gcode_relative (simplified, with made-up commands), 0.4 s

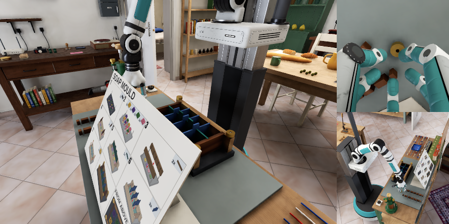R 566 -7 77, 5 0 -100, 7 100 0, 38, tips 0 -27 147, 25 -8 147, 15 22 147, -16 22 146, -26 -8 146. Base. Camera 782 674 441, -43 -74 -52, -86 50 0

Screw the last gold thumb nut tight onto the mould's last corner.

G91 G1 X-8.5 Y-0.3 Z-4.3 A0.1 B2.3 C18.6 S38.0
